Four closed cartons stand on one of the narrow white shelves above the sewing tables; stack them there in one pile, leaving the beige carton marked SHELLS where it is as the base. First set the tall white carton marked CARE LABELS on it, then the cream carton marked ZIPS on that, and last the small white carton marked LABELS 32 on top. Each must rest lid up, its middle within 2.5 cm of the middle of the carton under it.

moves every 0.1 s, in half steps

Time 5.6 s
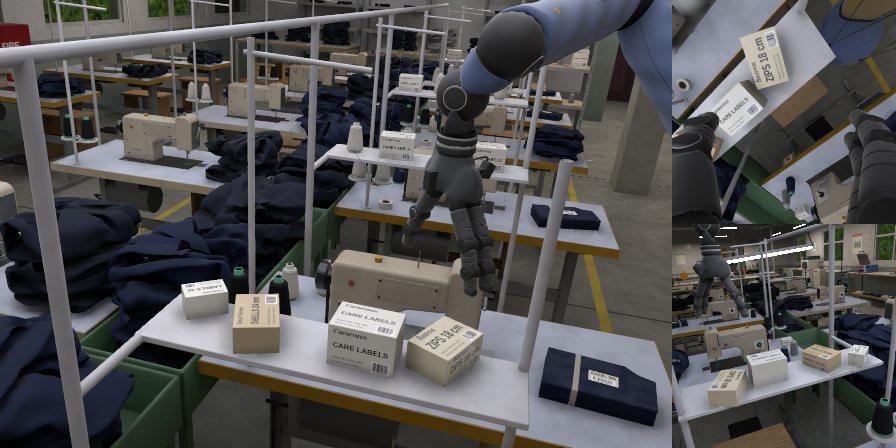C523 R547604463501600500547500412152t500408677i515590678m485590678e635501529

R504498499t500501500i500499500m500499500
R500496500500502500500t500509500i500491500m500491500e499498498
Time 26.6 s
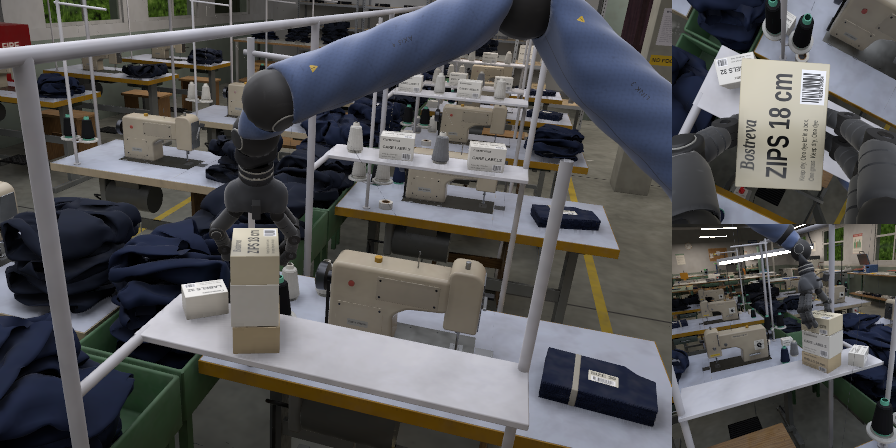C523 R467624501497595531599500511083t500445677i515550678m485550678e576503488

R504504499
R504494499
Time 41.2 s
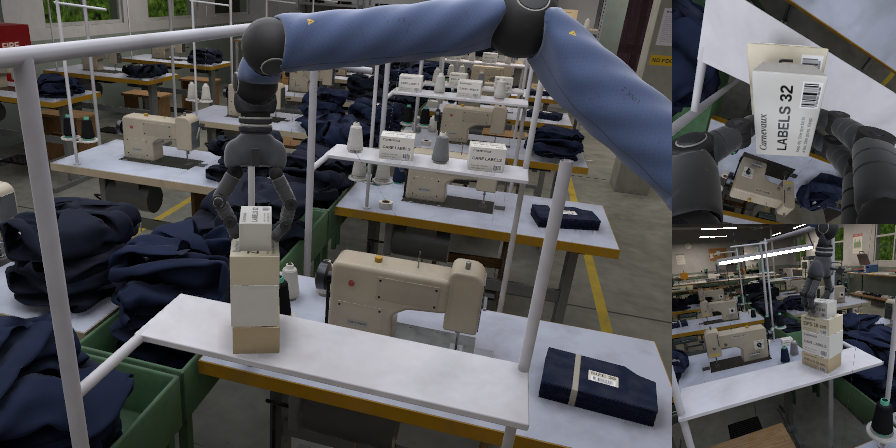C523 R467610498502598483599500511054t500462676i515538678m485538678e580512504

hold
R504496499
Rt500514497i500488497m500489498
Rt500504499i500496499m500497499
Rt500499500i500501500m500501500
Rt500498500i500502500m500502500
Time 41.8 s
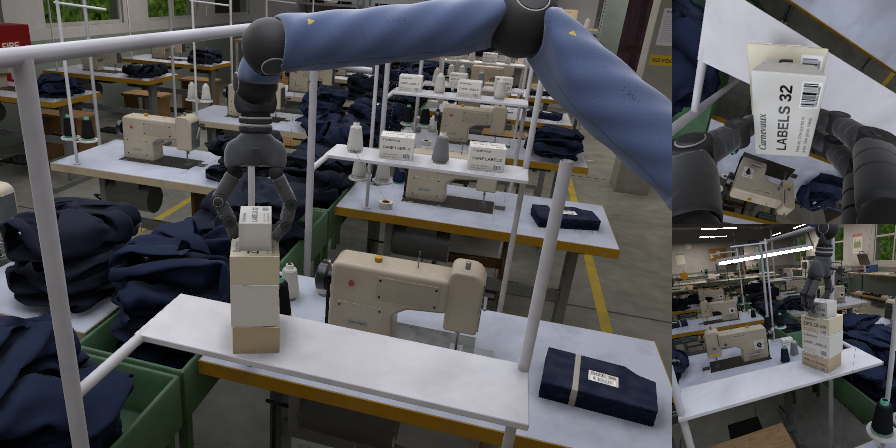C523 R467610498502598483599500511057t500459676i515539678m485539678e580512504

Rt500497500i500503500m500503500
Ri500503500m500503500
Rt500498500
hold
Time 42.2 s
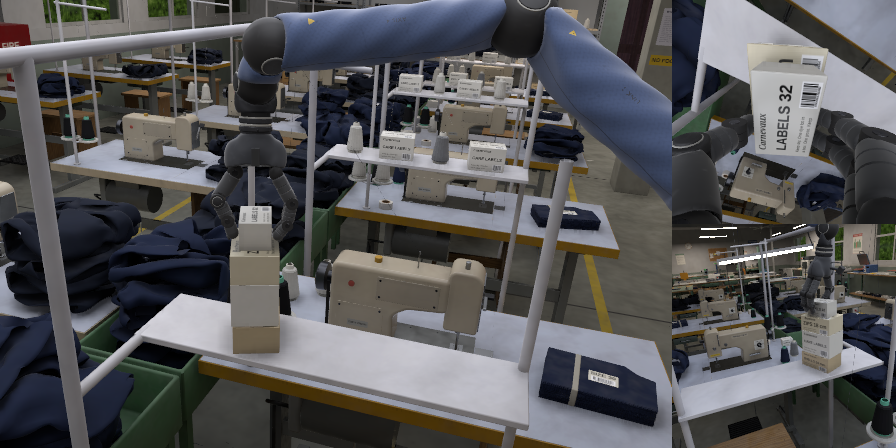C523 R467610498502598483599500511063t500457676i515542678m485542678e580512505

R504492499t500495500i500505500m500505500
R506474498t500493500i500507500m500507500
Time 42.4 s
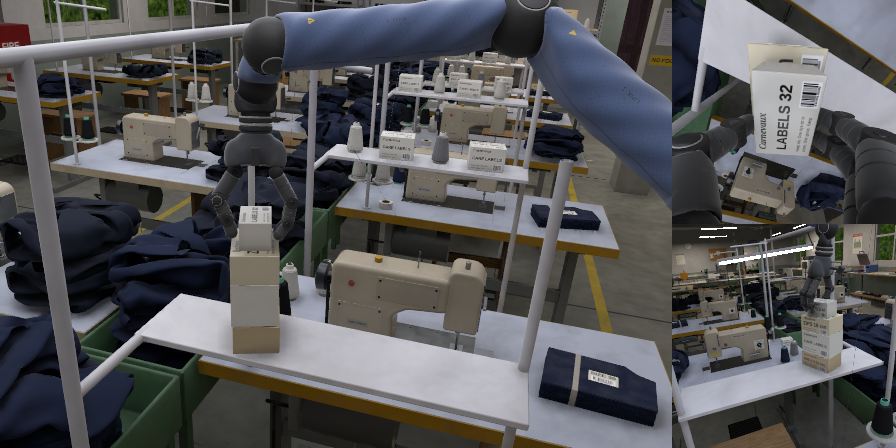C523 R467610498502598483599500511068t500454676i515544678m485544678e580512504

R508450497
R513422495i500503500e502462459
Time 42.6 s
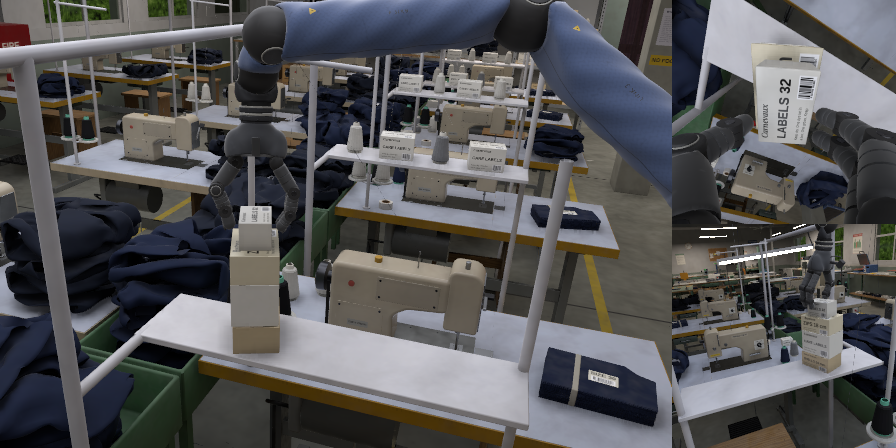C523 R467604498502598482599500511075t500451676i515548678m485548678e581509503

R526410490e515446454
R554416480
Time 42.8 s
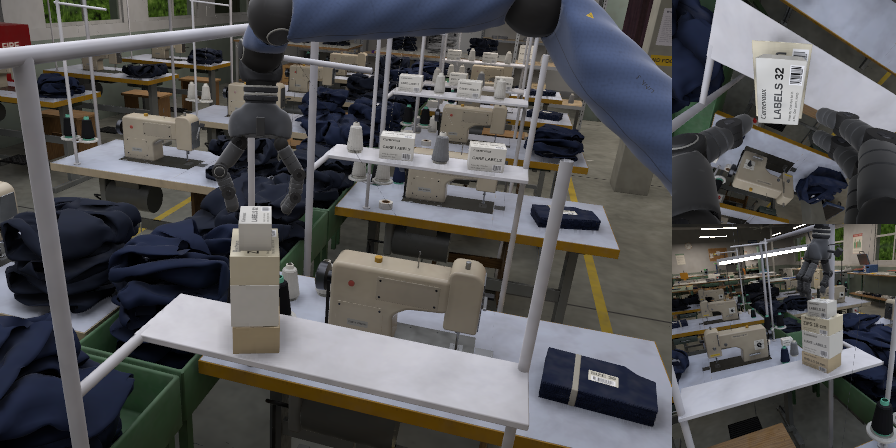C523 R470594497501598483599500511076t500450676i515548678m485548678e584503499

R580436473
R588458474
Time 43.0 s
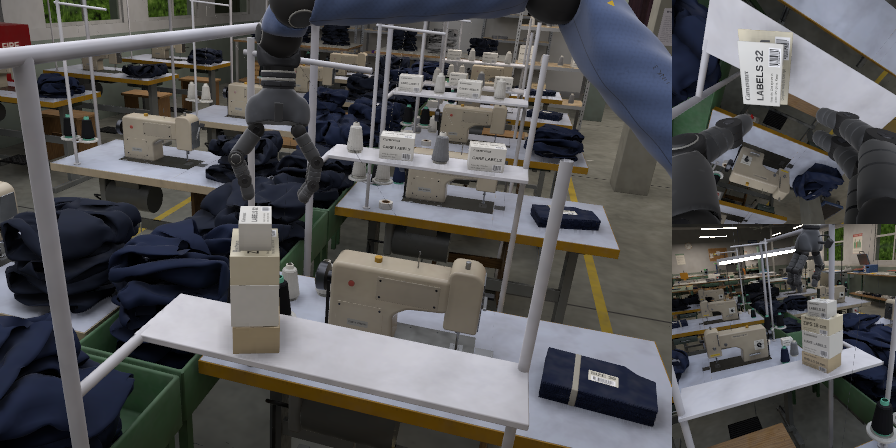C523 R479588494501599483599501511076t500450676i515548678m485548678e592498501

R583472476e561478527
R563484479e546476509
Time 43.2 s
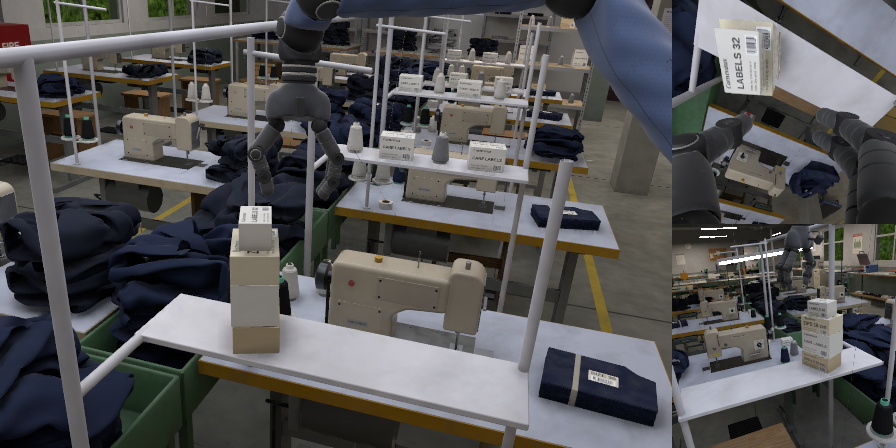C523 R487586491501598483599501511076t500450676i515548678m485548678e601495505

R544490482e526484501
R523494487
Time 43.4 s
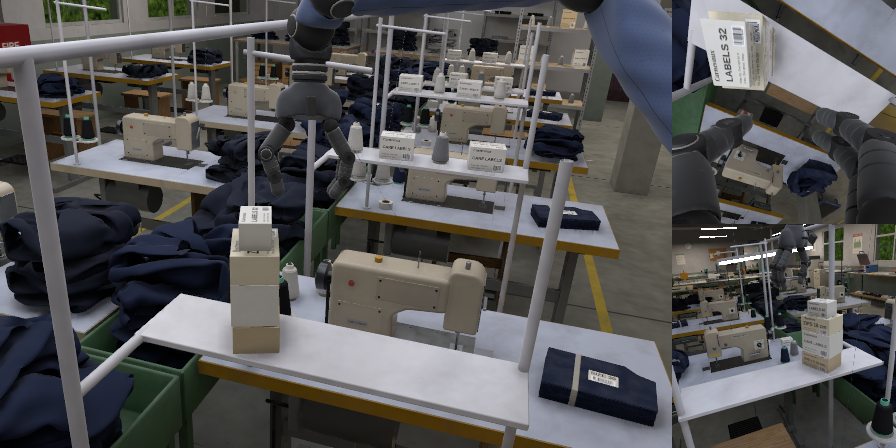C523 R491586490501599483599501511076t500450676i515548678m485548678e605493506

hold
hold
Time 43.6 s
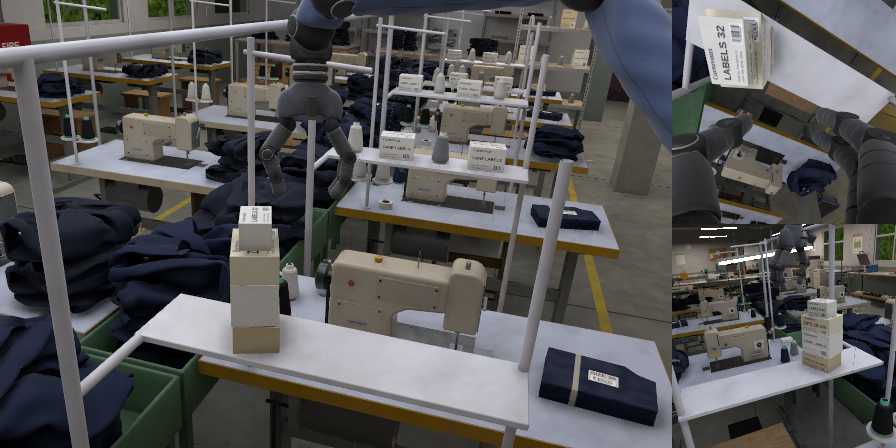C523 R491586489502598483599500511076t500450676i515548678m485548678e605492506

R504498501500500500500
hold
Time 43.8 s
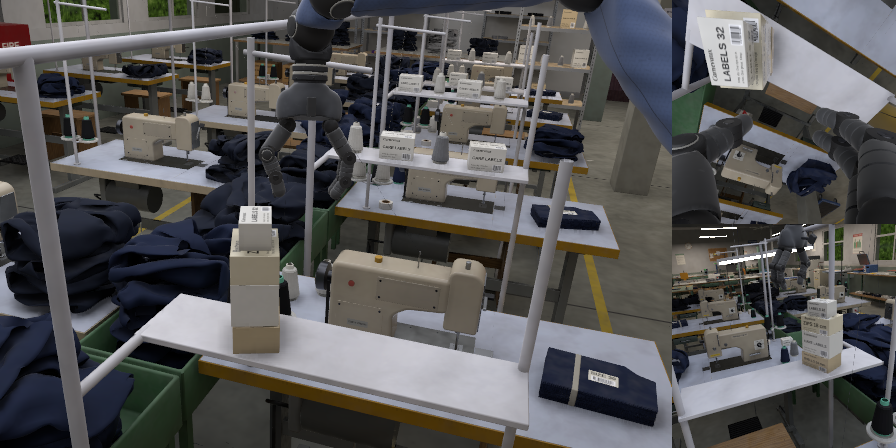C523 R491586490502598483599500511076t500450676i515548678m485548678e605492506

hold
hold
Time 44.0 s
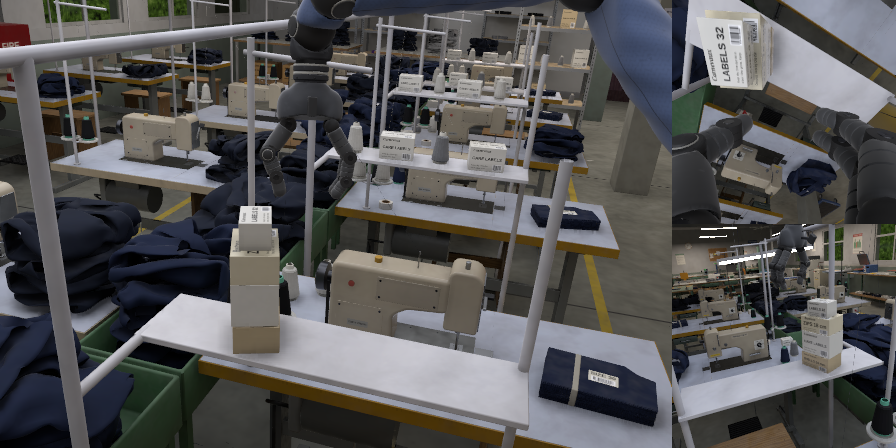C523 R491586490502598483599500511076t500450676i515548678m485548678e606492506

hold
hold
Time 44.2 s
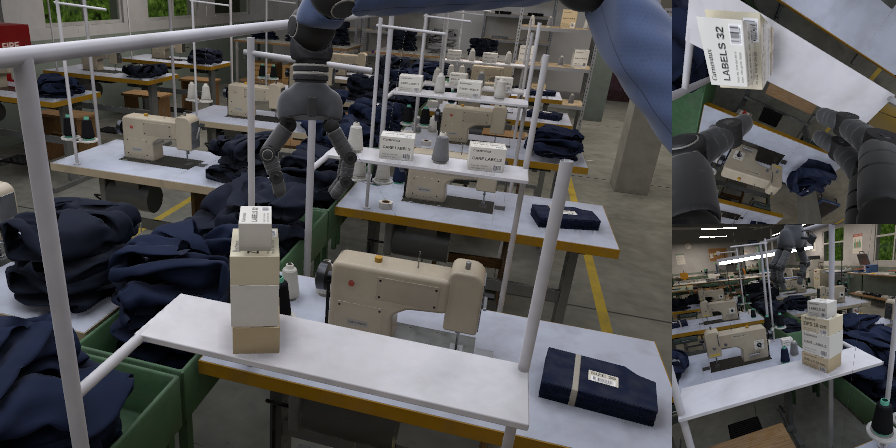C523 R491586490502598483599500511076t500450676i515548678m485548678e605492506

R504496499
hold
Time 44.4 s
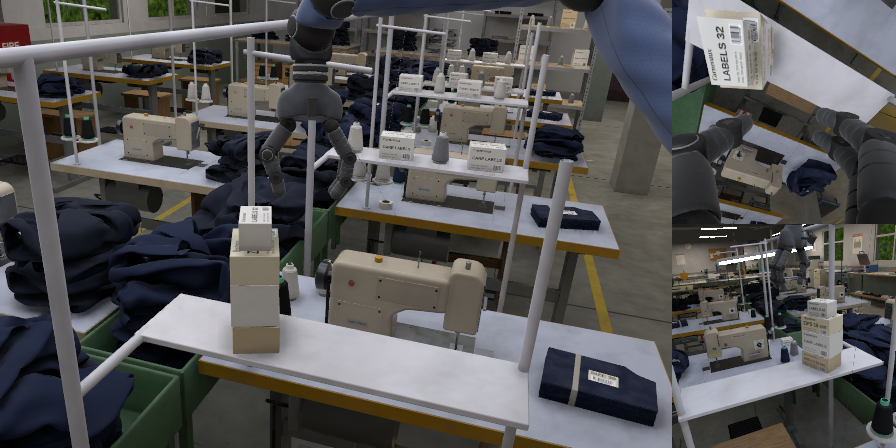C523 R491586490502598483599500511076t500450676i515548678m485548678e605492506

hold
hold
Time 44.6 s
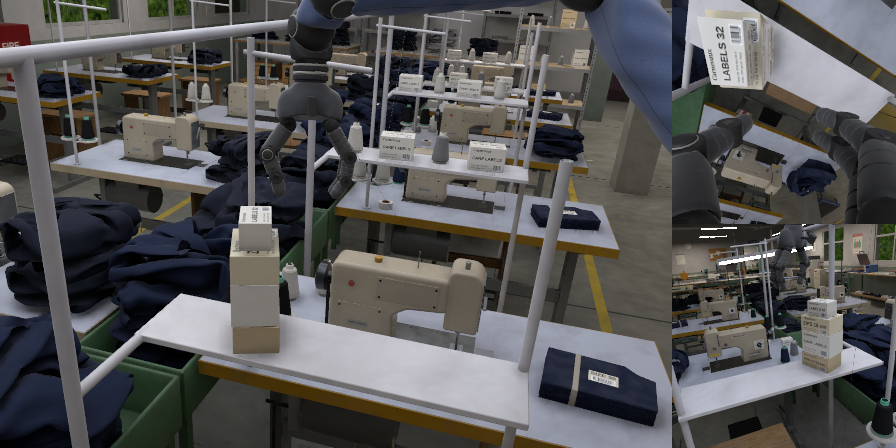C523 R491586490502598483599500511076t500450676i515548678m485548678e605492506

hold
hold
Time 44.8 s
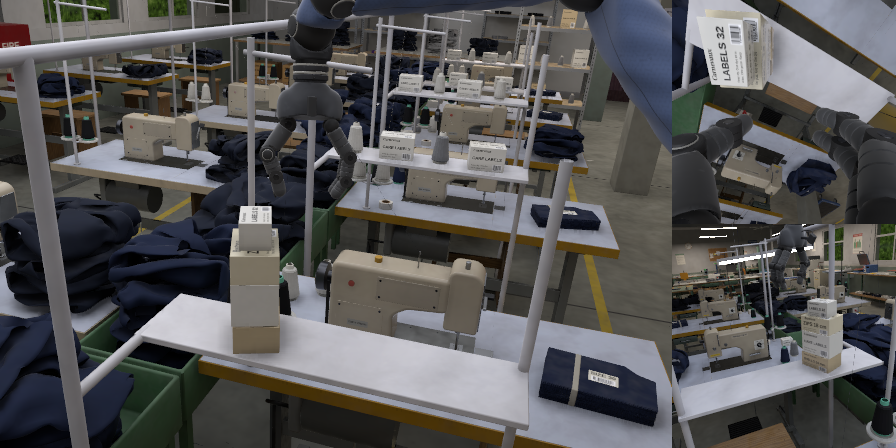C523 R491586490502598483599500511076t500450676i515548678m485548678e605492506

done
